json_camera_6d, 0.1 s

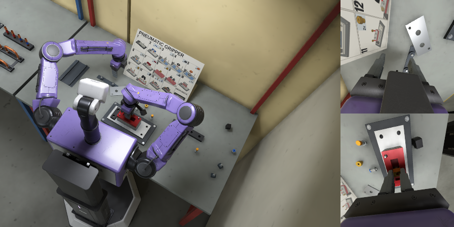R -216 6 1586, -16 49 86, -48 72 -50, 19. L -296 -246 1737, -13 45 88, -49 74 -45, 66. Base. Camera 1547, 13 -45 -88
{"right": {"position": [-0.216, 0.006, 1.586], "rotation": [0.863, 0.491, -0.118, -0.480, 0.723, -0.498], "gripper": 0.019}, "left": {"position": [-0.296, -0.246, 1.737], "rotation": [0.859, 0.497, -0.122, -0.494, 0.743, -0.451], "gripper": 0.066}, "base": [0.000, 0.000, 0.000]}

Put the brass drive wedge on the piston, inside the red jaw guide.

{"right": {"position": [-0.216, 0.007, 1.591], "rotation": [0.862, 0.494, -0.114, -0.472, 0.701, -0.534], "gripper": 0.000}, "left": {"position": [-0.296, -0.246, 1.737], "rotation": [0.859, 0.497, -0.122, -0.494, 0.743, -0.451], "gripper": 0.066}, "base": [0.000, 0.000, 0.000]}
